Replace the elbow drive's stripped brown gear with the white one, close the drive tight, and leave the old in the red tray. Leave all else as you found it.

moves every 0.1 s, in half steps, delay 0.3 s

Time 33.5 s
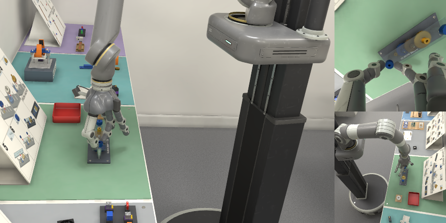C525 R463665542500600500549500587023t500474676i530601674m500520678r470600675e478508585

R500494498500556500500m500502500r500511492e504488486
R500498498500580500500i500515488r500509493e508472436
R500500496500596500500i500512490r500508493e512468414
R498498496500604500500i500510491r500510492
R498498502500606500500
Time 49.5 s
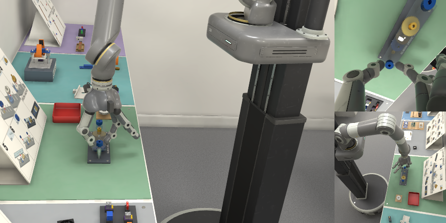C525 R463665541500600500587500549027t500474676i530616664m500523678r470614666e479504576

R500500500502604500500i500503497r500505496
R500502498500604500500t500501500i500504496m500499500r500505495
R500502500500604500500t500504499i500504497m500496499r500503497
R500500502500602500500t500503500i500505496m500498500r500503497
R500500498500584500500t500505500m500496500r500504496
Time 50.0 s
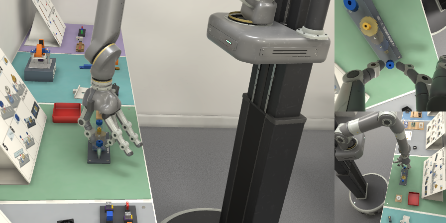C525 R462665541500600500587500450027t500474676i530620661m500524678r470621661e482501563

R502500498500560500500t500505500m500497501
R500500500500530500500t500505500m500496500
R500500498500502500500t500501500m500500501
R502500498500476500500t500504498i500500499m500494497r500504497
R502500498500454500500t500508497i500497503m500487495r500500499
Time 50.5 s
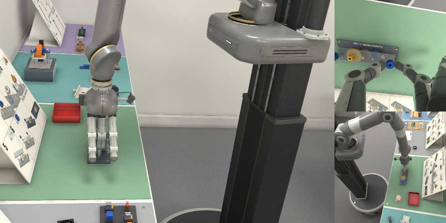C525 R462665541500600500518500402020t500478676i530623658m500521678r470620661e484500556

R502500498500428498500t500512495i500493506m500483493r500495504
R500500500500406498500i500492506m500485494r500492506
R500498500498394500500t500513495i500491507r500492506
R498498498498392500500i500493505r500492506
R502500500500394500500i500493505r500492505
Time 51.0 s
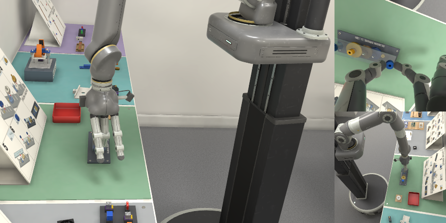C525 R463665541500600501555500417016t500478676i530618663m500518677r470618662e482501561

R502500500500394500500t500512496i500496503r500492505e495506526
R500498496500392500500i500496502r500492505
R502496498500394500500i500499500r500492504
R502496498498396500500
R502496502500398500500e492518562
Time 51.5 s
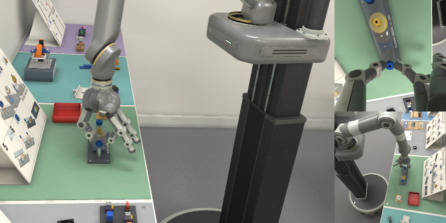C525 R463665542500600500600500494016t500479676i530609670m500518677r470607670e481502568

R502496500500416500500r500495502e492524572
R502498502498438498500
R502500502500464498500t500507497i500507496m500493498r500497501
R502504500500488500500t500501500i500509494m500499501r500504498
Rt500499501i500510493m500498500r500507497
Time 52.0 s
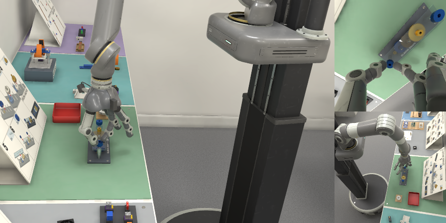C525 R462663541500600500563500578012t500480675i530602674m500516676r470598674e479506582

Rt500500501i500508494m500497499r500508496
Rt500501500m500496499
R500508500t500502499m500495498r500501499
R500512500t500502499i500506496m500494497r500499501
Rt500503499i500505497m500493497r500497502
